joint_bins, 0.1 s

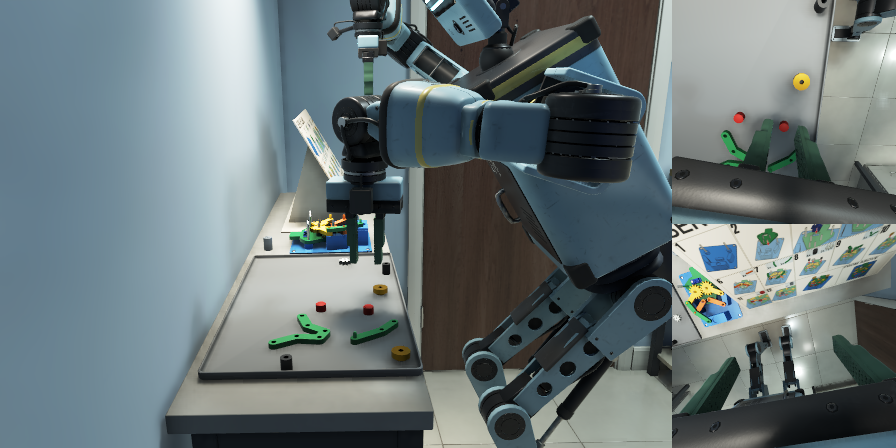R joints 159 40 -88 107 -53 105 -107, 398 -169 1146, 0 0 -100, 0 -100 0, 110. L joints 140 79 -105 122 95 -91 -57, 407 388 909, -1 0 -100, -99 16 1, 27. Torso joints 354. Base. Camera 406 1185 1181, 6 -96 -27, -100 -5 -3

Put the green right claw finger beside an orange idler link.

128 128 128 128 128 128 128 255 127 135 130 121 127 125 86 62 128 128 128 128
